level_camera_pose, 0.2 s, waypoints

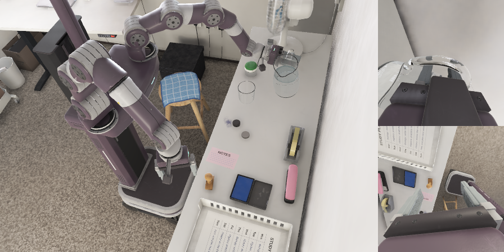R -166 927 489, 0 100 0, -100 0 -10, 94. L 335 1045 1065, 91 15 -38, 3 -95 -30, 40. Camera 1210, -11 80 58, 99 14 0
R459732372500600500400500490094 L584761516591515462503405470040

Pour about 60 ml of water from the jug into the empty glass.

R458732372500600500400500490094 L579759518588514454495407464065
